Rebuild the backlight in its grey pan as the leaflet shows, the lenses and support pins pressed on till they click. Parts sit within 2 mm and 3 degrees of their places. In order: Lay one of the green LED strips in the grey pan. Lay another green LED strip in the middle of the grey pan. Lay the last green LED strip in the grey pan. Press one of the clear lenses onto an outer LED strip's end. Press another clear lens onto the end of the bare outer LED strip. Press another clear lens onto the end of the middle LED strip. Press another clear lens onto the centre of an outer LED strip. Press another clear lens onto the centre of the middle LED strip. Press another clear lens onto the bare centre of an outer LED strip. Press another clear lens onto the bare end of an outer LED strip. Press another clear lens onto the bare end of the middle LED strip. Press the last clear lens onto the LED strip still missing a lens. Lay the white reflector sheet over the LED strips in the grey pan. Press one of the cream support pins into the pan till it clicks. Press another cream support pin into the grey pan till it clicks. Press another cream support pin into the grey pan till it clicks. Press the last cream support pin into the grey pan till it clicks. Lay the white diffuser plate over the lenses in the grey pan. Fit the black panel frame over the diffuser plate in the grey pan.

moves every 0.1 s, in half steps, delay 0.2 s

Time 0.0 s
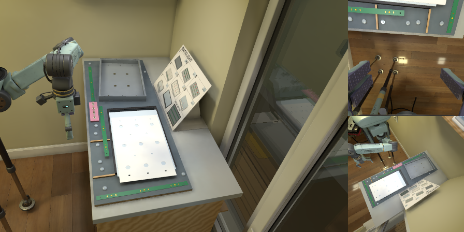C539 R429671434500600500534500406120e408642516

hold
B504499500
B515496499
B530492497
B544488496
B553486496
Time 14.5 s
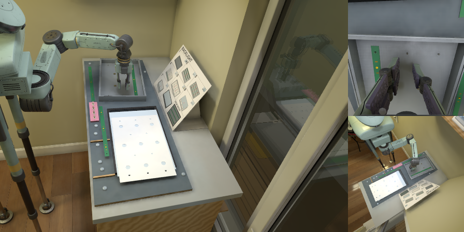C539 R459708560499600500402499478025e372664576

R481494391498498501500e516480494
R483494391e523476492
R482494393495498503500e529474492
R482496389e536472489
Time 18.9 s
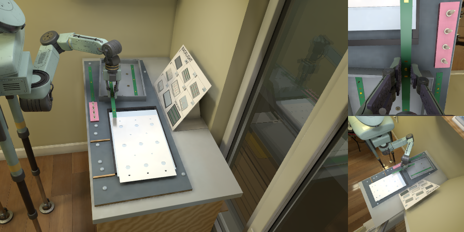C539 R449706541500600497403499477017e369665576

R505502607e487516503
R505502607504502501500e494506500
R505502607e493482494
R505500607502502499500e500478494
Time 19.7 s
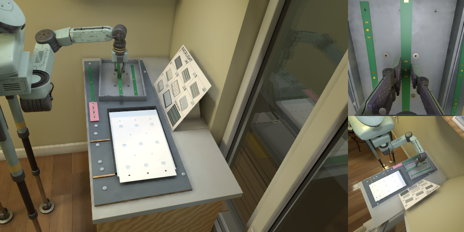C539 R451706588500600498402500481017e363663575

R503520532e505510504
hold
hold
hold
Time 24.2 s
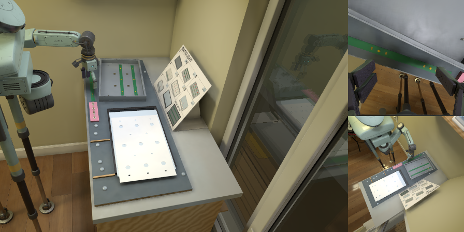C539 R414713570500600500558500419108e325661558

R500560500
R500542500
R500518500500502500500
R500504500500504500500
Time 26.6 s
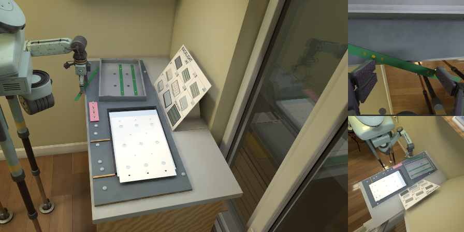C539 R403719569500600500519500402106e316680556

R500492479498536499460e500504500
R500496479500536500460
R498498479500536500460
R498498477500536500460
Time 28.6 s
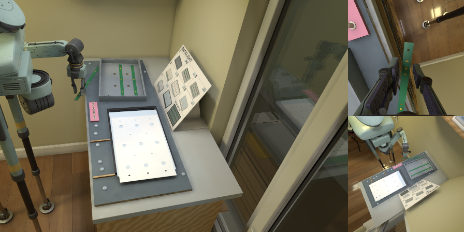C539 R403717552500600500400500507026e316682556

hold
R500516500e495504496
R498532499500500500482
R498524499
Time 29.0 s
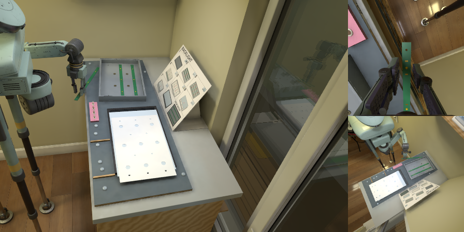C539 R403717552500600500401500513026e317682556

hold
hold
hold
hold
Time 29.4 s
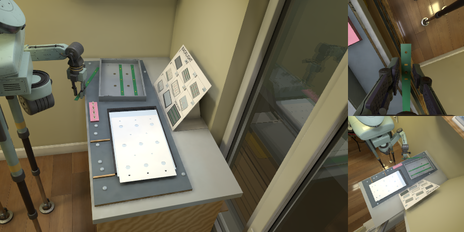C539 R402721552500600500401500513023e316685556

hold
hold
hold
R500500500500500500500
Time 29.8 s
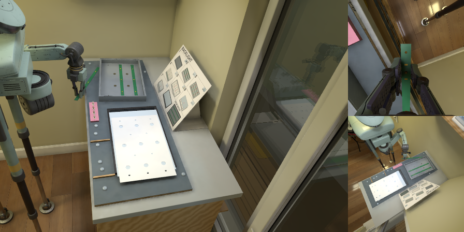C539 R402721552500600500401500513017e316685556

hold
hold
R502478501500494500500
R508454502500486500500e508454502
R533440509500484500500e524404505
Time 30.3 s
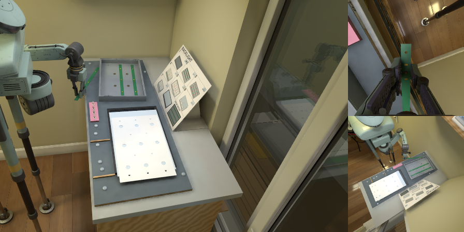C539 R402721552500600500401500512017e316685556

R561442519500484500500e548384514
R586462526500482500500e574408531
R600486528501482498500e591446545
R602500529501484498500e595468546
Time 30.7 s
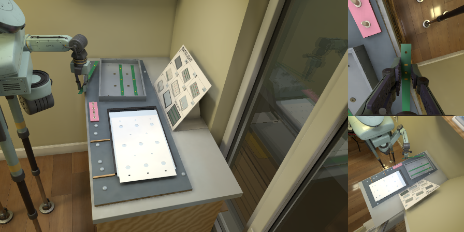C539 R409710554499600500400499502017e321667557

R600502528502484499500e595474539
R585508524502484499500e579482529
R564514518502484499500
R535510510
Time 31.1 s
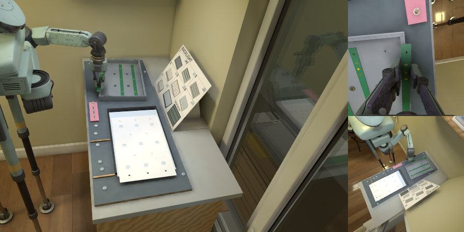C539 R431708560499600499401499489017e342658567

R512504503
R500502500501500498500
hold
hold
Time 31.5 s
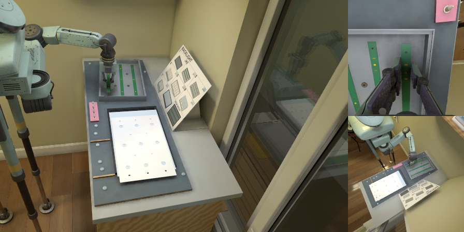C539 R439710563499600500402499482017e350657570

hold
hold
R498500499
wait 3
R499522502
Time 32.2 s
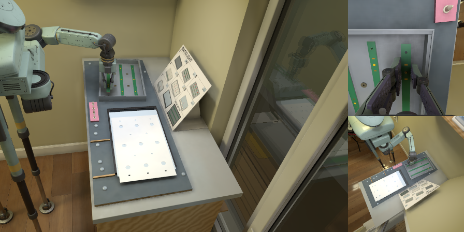C539 R439710563500600500402500482017e350657570

R499542502
R500538500e499512504
R502522501
R500512500
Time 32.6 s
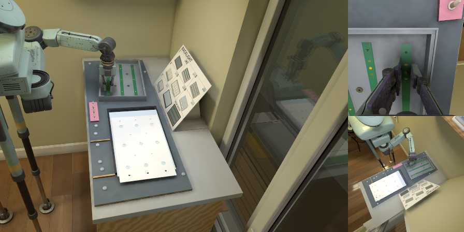C539 R439716563499600500402499482017e349660570

R500508500500500500510
R500506500500500500508
hold
R500500500
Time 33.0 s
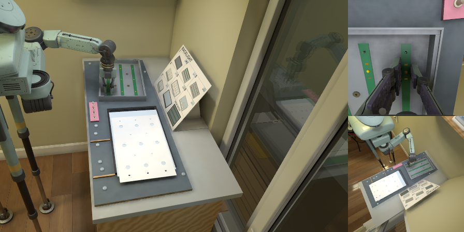C539 R439718563500600500402500482019e349660571

hold
hold
R513464485500500500497
R526432466e531460494
R544438442e557474506
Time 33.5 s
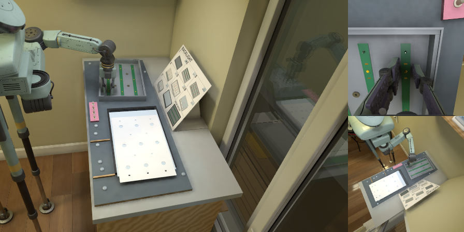C539 R439718563500600500402500482025e349661571

R559466425e578496518
R565490417e589494515
R566500415e593488508
R567502411e603508510
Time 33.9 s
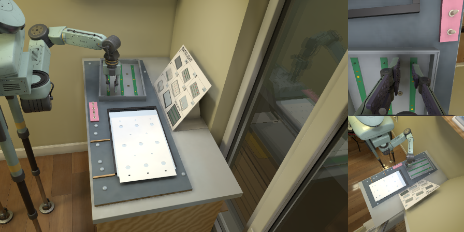C539 R448707552500600500402500482022e361656572

R566504415e605512505
R566506415e600496491
R566504415e599490482
R565502417e605514482
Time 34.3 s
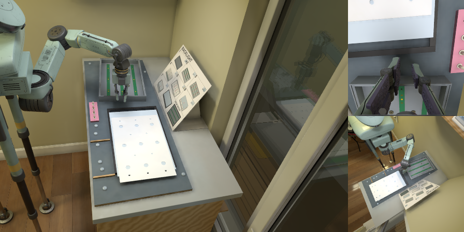C539 R462707533499600500402499482022e383656574

R568504415e607518476
R568506413e602504464
R566504413e596492454
R566504413e591494449
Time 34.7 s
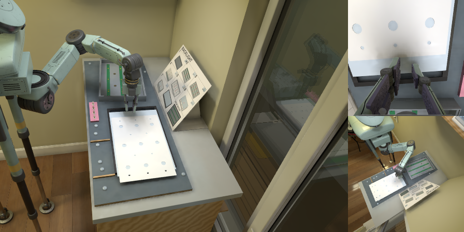C539 R477708515499600500402499482022e405657569

R568504415e587494443
R568504415e582496438
R565504417e577500434
R566504415e574504429
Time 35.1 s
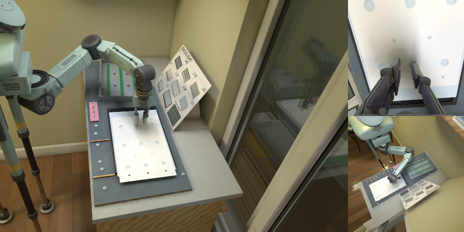C539 R491709496499600500402499482022e426655558

R568504415e572504423
R568504415e567508419
R568504413e562508414
R568504415e556512412
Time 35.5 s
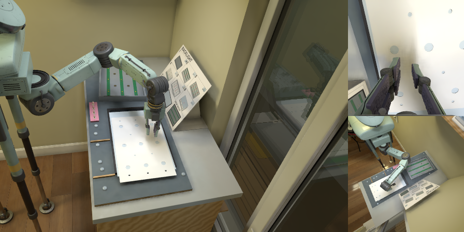C539 R505710478499600500402499482022e443656542

R568504415e552514405
R567506417e545518400
R568506415e541520391
R567506417e533520383
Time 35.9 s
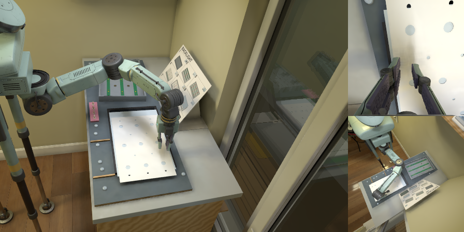C539 R520711459499600500402499482022e456658521

R567508419e525524374
R555512430e516528384
R541516451e505520410
R524512475e502514451
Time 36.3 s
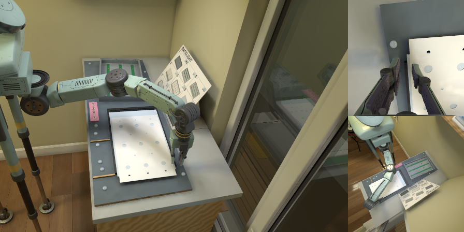C539 R534712440499600500402499482022e464663495

R510502494
hold
hold
hold
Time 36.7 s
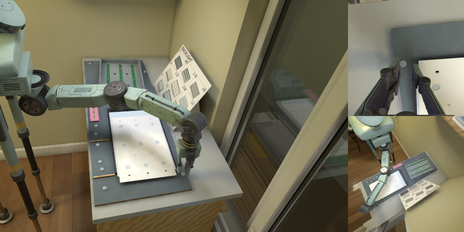C539 R539714433499600500402499482022e464667482

hold
R502500501
hold
hold
hold
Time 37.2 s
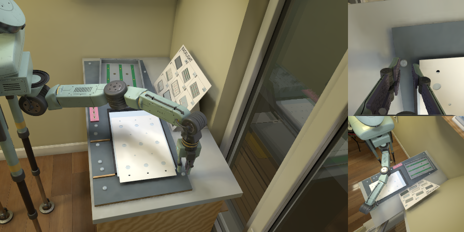C539 R539714434500600500402500482022e464667482

R504504501500498500504
R506510502
R506526500
R502536499
R500528500
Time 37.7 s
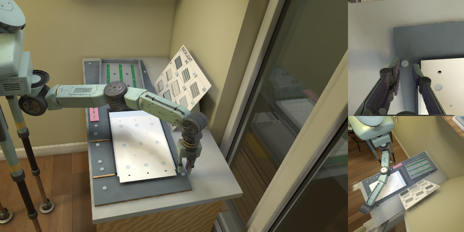C539 R540715434500600500402500481026e465667481

hold
hold
R500500500500500500481
hold
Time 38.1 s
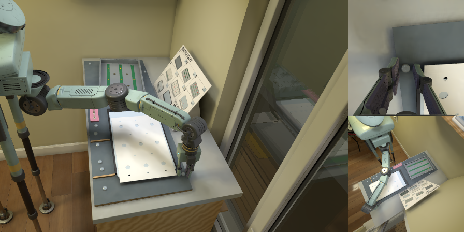C539 R540720434500600500402500481026e465670482

hold
hold
hold
hold
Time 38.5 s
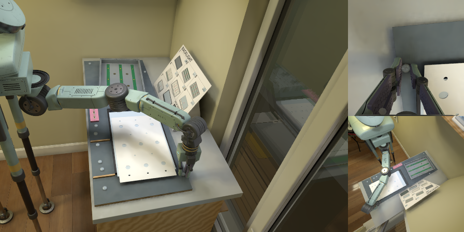C539 R540720434500600500402500481014e465670483

hold
hold
R499496502
R494478513
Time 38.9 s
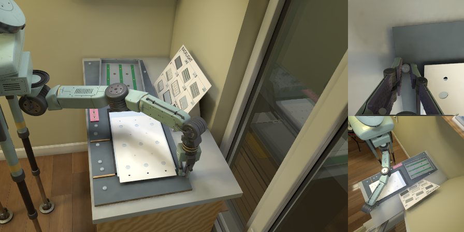C539 R540720434500600500402500481014e465670483

R488460528
R473464559e494466581
R460478584e485466620
R453488601e475474632
